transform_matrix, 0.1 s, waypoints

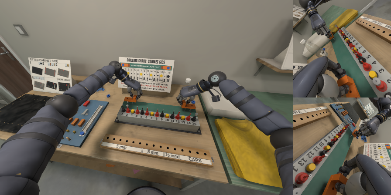R 579 -238 141, 19 -3 -98, 14 99 0, 13, tips 15 31 124, 23 59 125, 7 59 125, -10 43 56, -22 42 51. L 633 72 144, -1 0 -100, 16 99 0, 12, tips 15 -32 124, 24 -59 125, 7 -59 125, -10 -42 56, -22 -42 51. Base. Camera 135 -2 581, 75 0 -66, -1 -100 0
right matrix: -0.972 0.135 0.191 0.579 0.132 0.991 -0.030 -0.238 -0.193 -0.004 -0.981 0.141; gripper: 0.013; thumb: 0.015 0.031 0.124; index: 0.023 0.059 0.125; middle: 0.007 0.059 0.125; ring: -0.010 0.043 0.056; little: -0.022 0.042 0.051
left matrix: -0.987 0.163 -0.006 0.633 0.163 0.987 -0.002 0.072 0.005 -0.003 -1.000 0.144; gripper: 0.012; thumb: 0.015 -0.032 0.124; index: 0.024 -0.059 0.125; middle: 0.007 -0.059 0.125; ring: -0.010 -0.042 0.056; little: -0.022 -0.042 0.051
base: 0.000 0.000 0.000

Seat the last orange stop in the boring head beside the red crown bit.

right matrix: -0.972 0.135 0.191 0.579 0.132 0.991 -0.031 -0.237 -0.193 -0.005 -0.981 0.143; gripper: 0.000; thumb: 0.015 0.054 0.116; index: 0.021 0.047 0.121; middle: 0.005 0.048 0.120; little: -0.021 0.041 0.052
left matrix: -0.987 0.163 0.002 0.633 0.163 0.987 -0.001 0.073 -0.002 -0.001 -1.000 0.143; gripper: 0.001; thumb: 0.018 -0.055 0.115; index: 0.022 -0.046 0.121; middle: 0.005 -0.049 0.120; ring: -0.010 -0.041 0.057; little: -0.021 -0.040 0.052
